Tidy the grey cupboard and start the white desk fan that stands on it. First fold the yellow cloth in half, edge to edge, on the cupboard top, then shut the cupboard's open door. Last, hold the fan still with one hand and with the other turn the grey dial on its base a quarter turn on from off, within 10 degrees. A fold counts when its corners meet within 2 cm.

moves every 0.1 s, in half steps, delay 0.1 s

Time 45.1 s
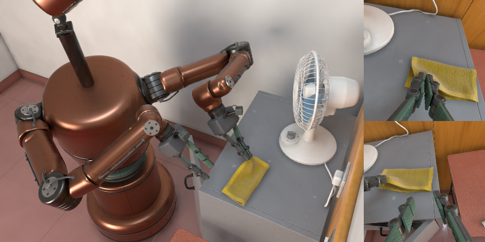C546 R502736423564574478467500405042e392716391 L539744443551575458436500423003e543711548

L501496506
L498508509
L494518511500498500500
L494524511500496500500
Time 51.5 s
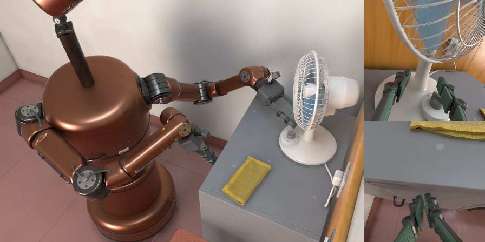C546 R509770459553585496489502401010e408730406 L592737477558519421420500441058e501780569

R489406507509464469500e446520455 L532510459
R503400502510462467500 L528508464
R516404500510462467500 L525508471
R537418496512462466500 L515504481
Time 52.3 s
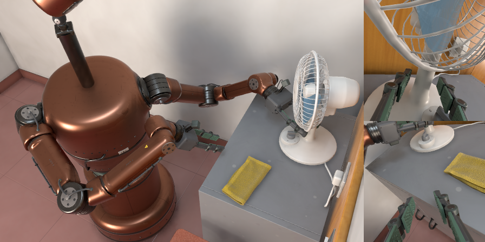C546 R515745459574561530532508405044e397738398 L599739468558519421420500440058e508780564

R607478480511464463500
R609482481511464463500
R611484488510464465500
R610496505509470469500
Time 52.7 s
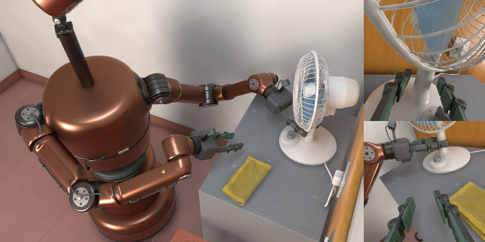C546 R531741456575544549552506415044e404746407 L599739468558519421420500440058e508780564

R604508526506478477500e585476600
R583516537504488485500e565466576
R557516534e541468548
R531510522e520480523
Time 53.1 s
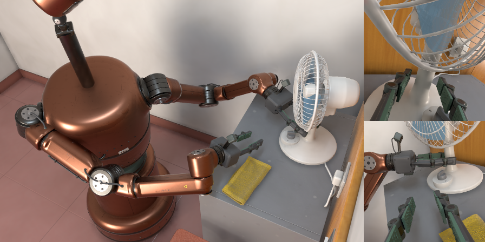C546 R548741458572532562565501424044e417744422 L599739468559519421420500440058e508780564

hold
hold
R500500503
hold
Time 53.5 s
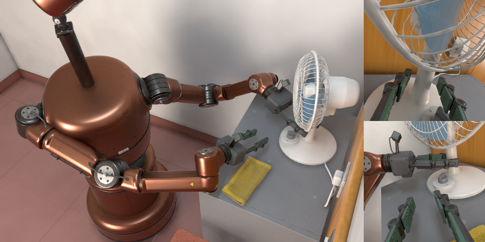C546 R552742461572531562565500424044e420741425 L599739468558519421420500440058e508780564

hold
hold
L498498499500500500460
L498498499500500500460
L498498499500500500460
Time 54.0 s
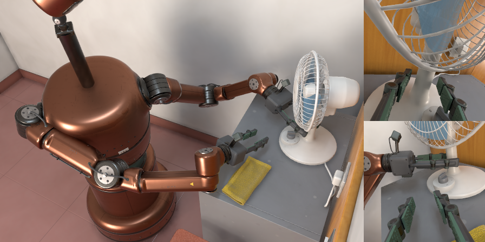C546 R552743461572531562565500424044e420741425 L599739468558519421420500440055e508780564

L500498500500500500460
L499498502500500500460
L499498502500500500464
hold
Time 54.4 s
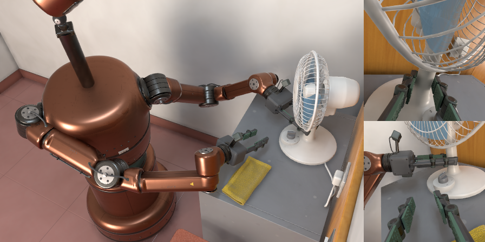C546 R552743461572531562565500424044e420741425 L599739468559519421420500440033e508780564

hold
hold
L496488499
L490480500
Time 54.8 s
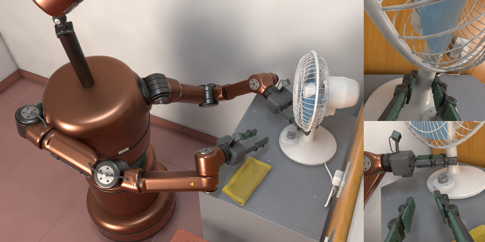C546 R552743461572531562565500424044e420741425 L599739468559519421420500440033e508780564

L472478501
L449476500
L426476500
L416478500e463516514
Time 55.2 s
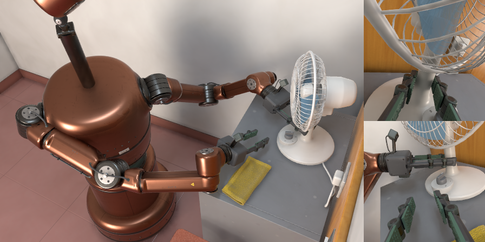C546 R553743461572531562565500424044e420741425 L596739468559521422420500440033e507779565

L415478502e460518515
R497498500 L418478501495502496500
L426480500
L439486500
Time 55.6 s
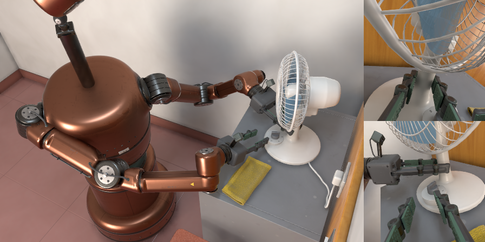C546 R552743461572531562565500424044e420741425 L583738468559521422420500440033e501781568

L462496500
L479502501
hold
L494496501
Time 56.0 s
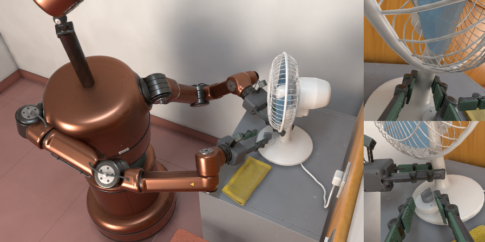C546 R552743461572531562565500424044e420741426 L577739468558520421420500440033e497783569

hold
hold
R507502508498502499500
R518506516497504500500e512484514
R529510525498506503500e519476525
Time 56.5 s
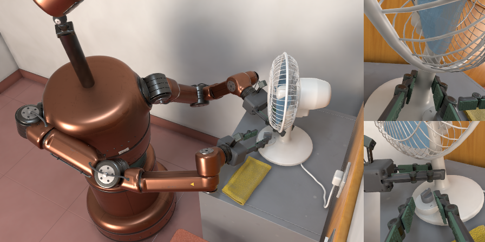C546 R553743461572531562565500424044e420741426 L577739468558520421420500440033e496783569

R533510529498506503500e523470529
R532512530498506503500e523468529
R527510524e520468520
R519506515497504500500
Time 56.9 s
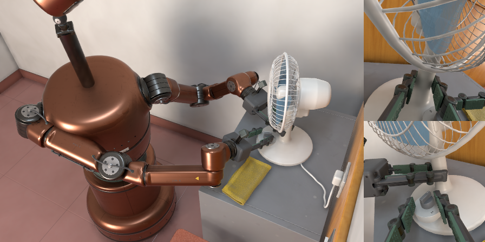C546 R558745466573533559563500422044e423737430 L577739468558520421420500440033e496783569

hold
R502498501
hold
hold
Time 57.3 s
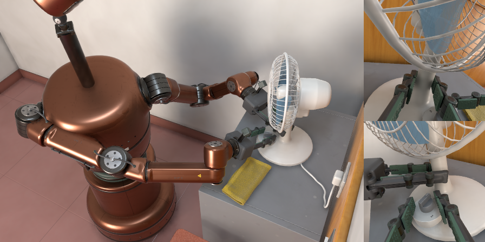C546 R561746467574534558562500421044e425734432 L577739468558520421420500440033e496783569

hold
hold
hold
R494496501
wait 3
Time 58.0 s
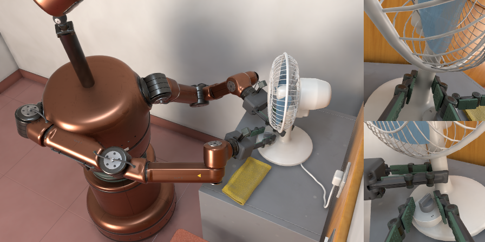C546 R560746467574534558562500421044e424734431 L577739468558520421420500440033e496784569

R497496500500500500460
R497496500500500500460
R497496500500500500460
R496496502500500500463
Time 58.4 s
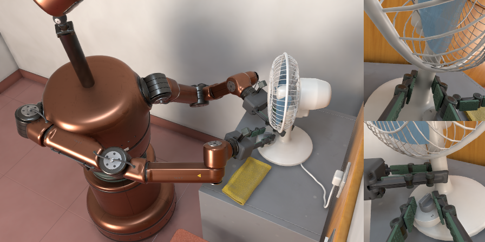C546 R560746467574534558562500421034e424734431 L577739468558520421420500440033e496784569

hold
hold
R496496505
hold
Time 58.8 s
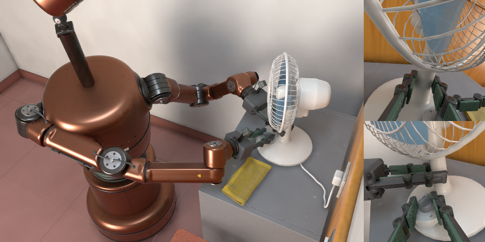C546 R560746466574534558561500421030e424734431 L577739468558520421419500441033e496784569

R496496505500500500500
R496496505500506500500
R496496505500514500500
R493496505500524500500
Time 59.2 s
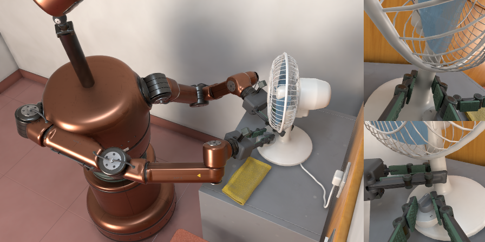C546 R560746466575534556560500420030e424734431 L577739468558520421419500441033e496784569

R493496505501534498500
R494496508501542498500
R494496508501542496500e482402445
R494496511501536496500e495368468
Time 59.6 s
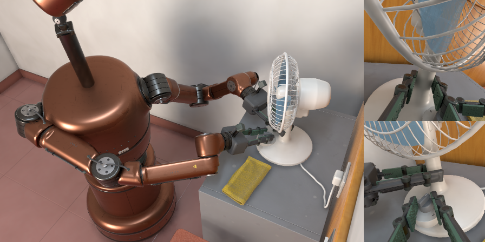C546 R560746467585534540542500409030e420733422 L577739468558520421419500441033e496784569

R494496508500526497500e505356494
R494500518500518500500e515346527
R493502522500514500500
R492500514500516500500e529308609
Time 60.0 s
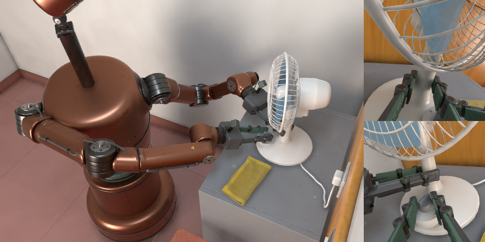C546 R560746468591532526527500404030e419711419 L577739468558519421419500441033e496784569

R492502517499518502500e531316654 Le504500495
R493498509499524502500e527342682
R495498506499530502500e523384688
R496496505499534502500e519424680
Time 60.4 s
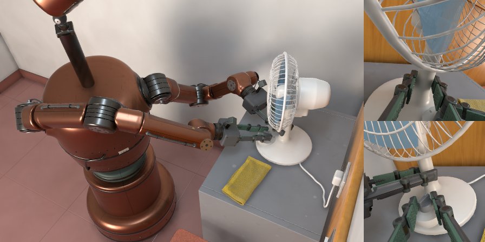C546 R559746469594531516516501401030e424682438 L577739469557520421419500441033e495784569

R496496505497538500500e512454657
R498496503497534500500e506476612
R498496503497526500500e502490562
R497498500497516500500
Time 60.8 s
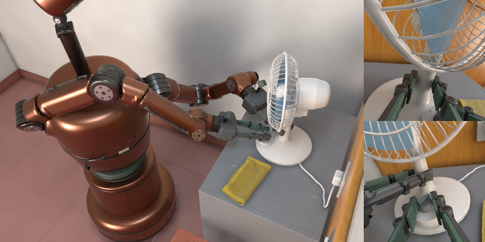C546 R559746469595531497496501400030e426672465 L577739469558520421419500441033e496784569

hold
hold
hold
hold
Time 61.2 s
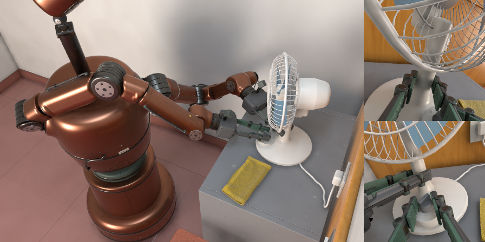C546 R559746469595531492491501400030e426672468 L577739468558520421420500440033e496784569

hold
hold
hold
R498498503
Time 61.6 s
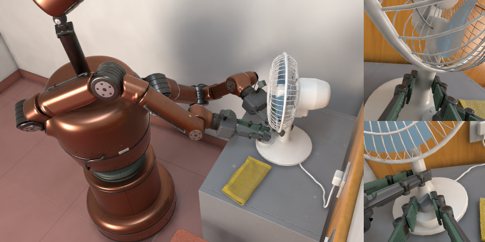C546 R559746469595531492491501400030e426672468 L577739468558520421420500441033e496784569

hold
hold
hold
hold
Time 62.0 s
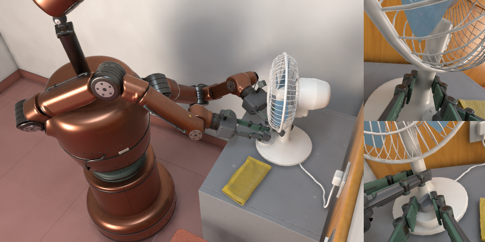C546 R559746469595531492491501400030e426672468 L577739468558520421420500441033e496784569

hold
R498498503498498499514
hold
hold
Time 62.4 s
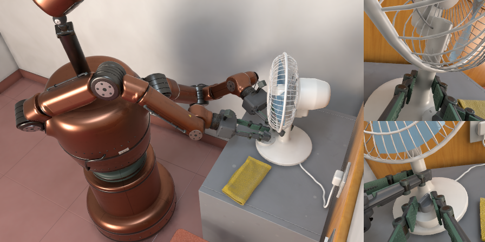C546 R559746469595531492491501400033e426672468 L577739468558520421419500441033e496784569

hold
hold
hold
R497498500500498500500e500502480
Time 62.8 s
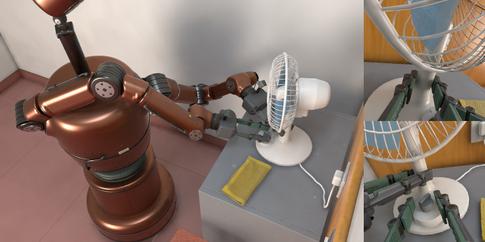C546 R559746469595531492492500400044e426672468 L577739468558520421419500441033e496784569

R497498500500492500500e498506450
R497498500500480503500e497518401
R498498499500468503500
R498498499500460503500
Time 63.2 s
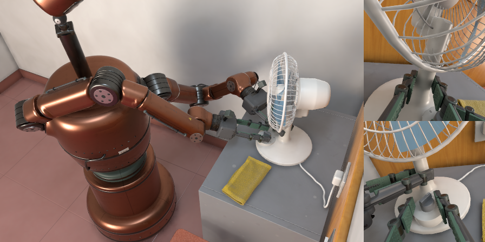C546 R559746470595532498498500400044e426673462 L577739468558520421419500441033e496784569

R497498498500460500500
R498496493500462500500
R498498496500464500500
R499496492500468500500
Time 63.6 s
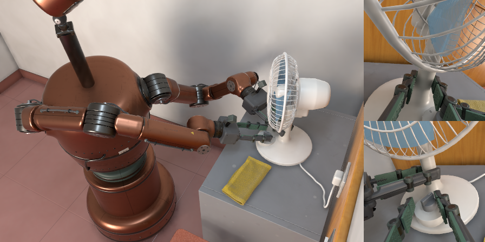C546 R559746470593533518519500402045e423685435 L577739468558520421419500441033e496784569

R500496487498468499500
R500496484498466499500
R500496484500460500500
R498498486500456500500
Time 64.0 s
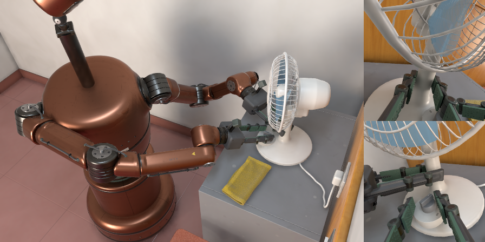C546 R560746469588534534536500407044e419717418 L577739468558520421419500441033e496784569

R498498493500454500500
R498498499500460497500
R497496500500470497500
R498496503500482497500
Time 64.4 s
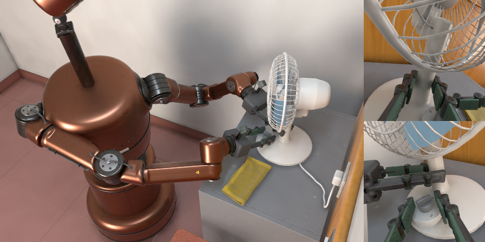C546 R560746467577535554557500418044e422733425 L577739468558520421420500441033e496784569

hold
hold
hold
R497498500
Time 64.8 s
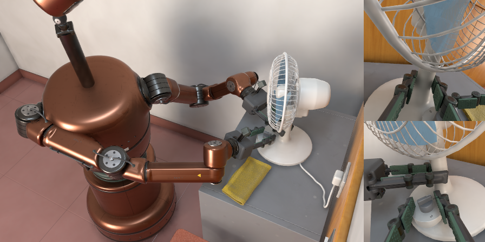C546 R560746467574534558562500421044e424733430 L577739468558520421420500441033e496784569

hold
hold
hold
R497496498
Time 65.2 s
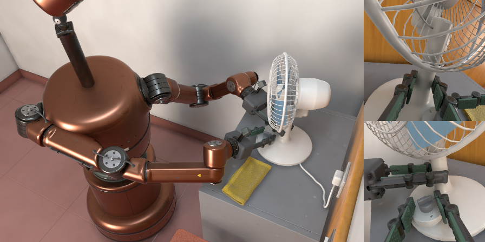C546 R560746467574534558562500421044e424733430 L577739468558520421420500441033e496784569

hold
hold
hold
hold
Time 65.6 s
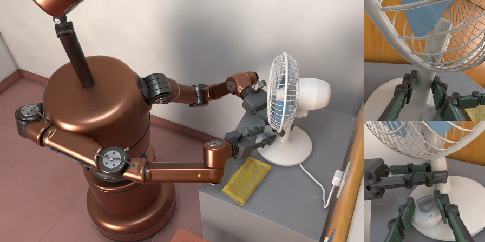C546 R560746467574534558562500421044e424733430 L577739468558520421420500441033e496784569

hold
hold
hold
hold
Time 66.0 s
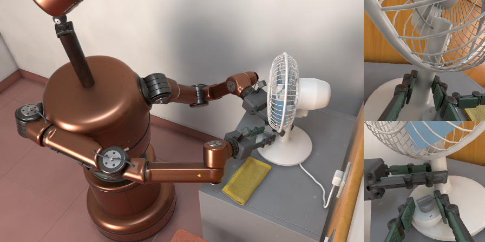C546 R560746467574534558562500421044e424733430 L577739468558520421420500441033e496784569

hold
R497498500500500500460
R497498500500500500460
R497498500500500500460
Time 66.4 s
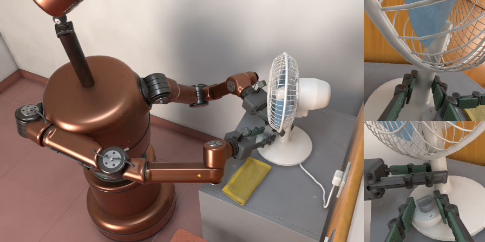C546 R560746467574534558562500421041e424733430 L577739468558520421420500441033e496784569

R497498500500500500463
hold
hold
hold
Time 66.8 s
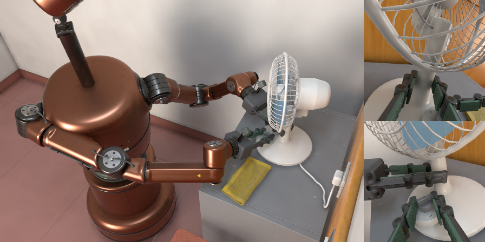C546 R560746467574534558562500421031e424733430 L577739468558520421420500441033e496784569

hold
hold
R499498502500508500500
R498498503500516500500
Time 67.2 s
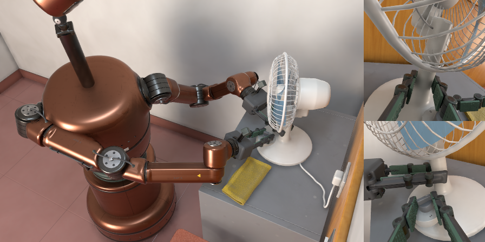C546 R560746467574534558562500421031e424733430 L577739468558520421420500441033e496784569

R498498503501530498500
R496498505501540498500
R496498505501544498500
R495498506500544497500
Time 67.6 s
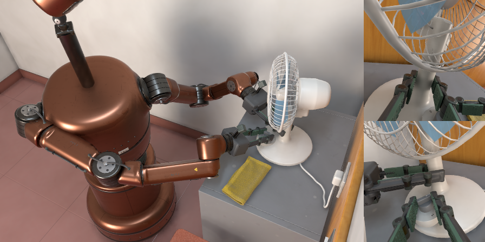C546 R560746467583534544547500412031e420732423 L577739468558519421419500441033e496784569

R494498508500538497500
R494500511500530497500
R494500508498524499500e523304577
R493500509498522499500e525320611
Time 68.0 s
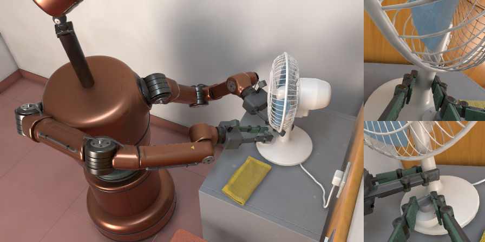C546 R560746468591532525526501403031e420708419 L577739468558519421419500441033e496784569

R494498508497524500500e527342643
R494498508497532500500e529370667
R497498508497538500500e522400675
R497498508498544499500e520432678
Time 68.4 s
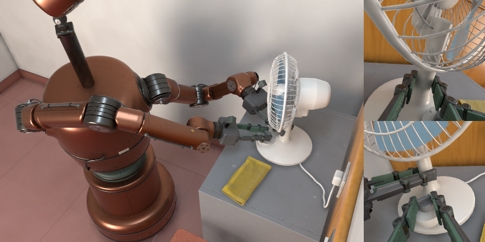C546 R559746468594531511511501401030e424682439 L577739468558519421419500441033e496784569

R498496506498544499500e514460661
R498496503498538499500e508482616
R497498500498528499500e505496562
R497498500498516499500
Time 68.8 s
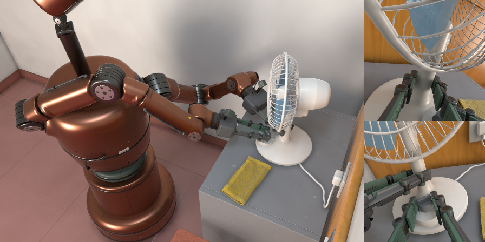C546 R559746469594531489488501401031e426672465 L577739468558519421419500441033e496784569

hold
hold
hold
hold
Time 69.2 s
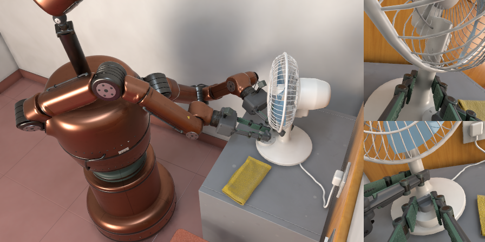C546 R559746469594531484483501401031e427672468 L577739468558519421420500440033e496784569

hold
hold
hold
R497498500
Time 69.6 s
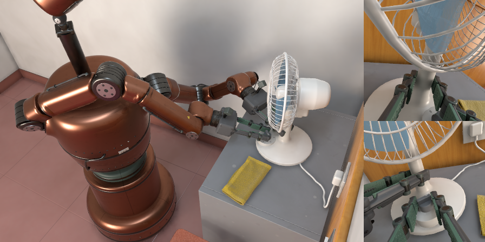C546 R559746469594531484483501401031e427672469 L577739468558520421420500441033e496784569

hold
hold
hold
hold
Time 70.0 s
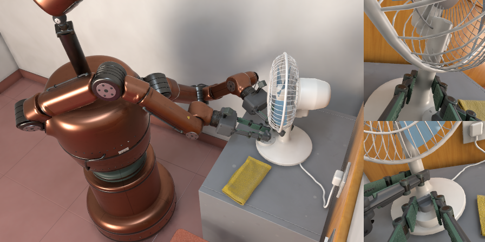C546 R559746469594531484483501401031e427673468 L577739468558520421420500441033e496784569

hold
hold
hold
hold
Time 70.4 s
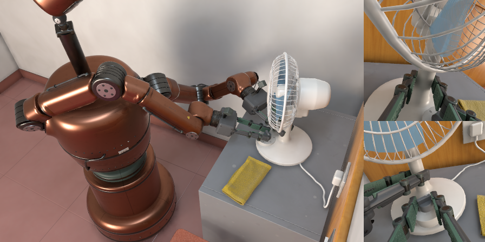C546 R559746469594531484483501401031e427673468 L577739468558520421420500441033e496784569

hold
hold
hold
hold
